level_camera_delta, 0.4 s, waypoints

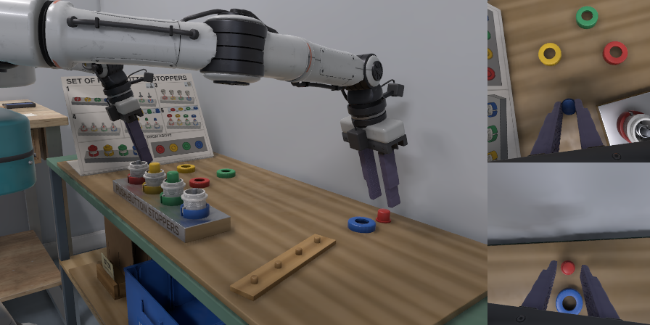R 283 278 826, 28 95 13, 42 0 -91, 42. L -263 269 1124, 28 95 15, 48 0 -88, 23. Base. Camera 344, 0 25 97, 100 0 0

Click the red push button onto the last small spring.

R500500500 L529439442500523500489 B500500500
